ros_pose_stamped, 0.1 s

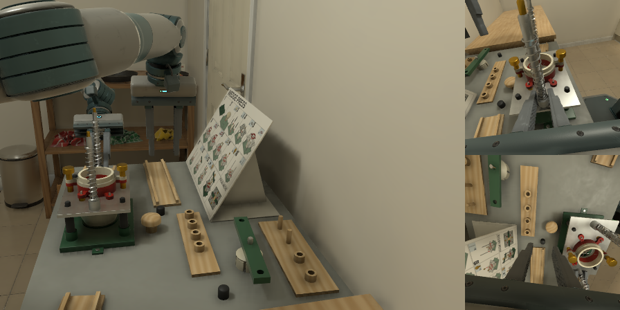R 615 -65 1016, 1 23 -97, -100 6 1, 42. L 461 94 916, -1 -83 -56, -100 1 -1, 24. Base. Camera 536 -932 1326, 25 90 -35, 97 -25 4
right_pose: {position: {x: 0.6148, y: -0.0647, z: 1.0162}, orientation: {x: -0.680, y: 0.724, z: 0.080, w: 0.081}}
right_gripper: {position: 0.0423}
left_pose: {position: {x: 0.4612, y: 0.0943, z: 0.9158}, orientation: {x: 0.619, y: -0.629, z: 0.333, w: 0.333}}
left_gripper: {position: 0.0238}
base: {forward: 0.0000, left: 0.0000, turn_left: 0.000}

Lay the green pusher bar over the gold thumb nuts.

right_pose: {position: {x: 0.6616, y: -0.1122, z: 0.9854}, orientation: {x: -0.680, y: 0.730, z: 0.050, w: 0.054}}
right_gripper: {position: 0.0473}
left_pose: {position: {x: 0.4608, y: 0.0944, z: 0.9134}, orientation: {x: 0.619, y: -0.630, z: 0.332, w: 0.331}}
left_gripper: {position: 0.0139}
base: {forward: -0.0001, left: 0.0000, turn_left: 0.000}
